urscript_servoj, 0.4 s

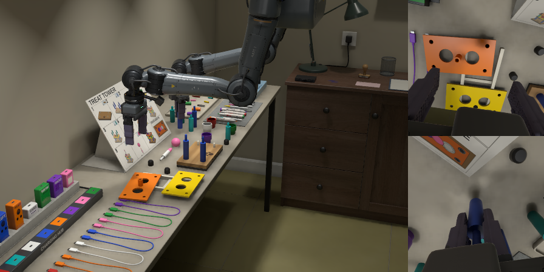R joints 14 -1 -9 66 -8 -80 -28, 500 -178 80, 1 0 -100, 71 -71 1, 21. L joints 6 2 11 93 6 -99 -17, 460 341 187, 0 0 -100, 0 -100 0, 94. Torso joints 638. Base. Camera -353 2002 926, 30 -88 -37, -95 -32 0
servoj([0.2490, -0.0092, -0.1555, 1.1557, -0.1375, -1.3930, -0.4955]) # right
rq_move(198) # right
servoj([0.1086, 0.0391, 0.1867, 1.6196, 0.1121, -1.7347, -0.3003]) # left
rq_move(0) # left
set_torso([0.638])
set_base([0.000, 0.000, 0.0000])

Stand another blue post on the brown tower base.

servoj([0.1148, -0.0233, -0.2973, 1.3964, -0.0870, -1.5075, -0.4002]) # right
rq_move(209) # right
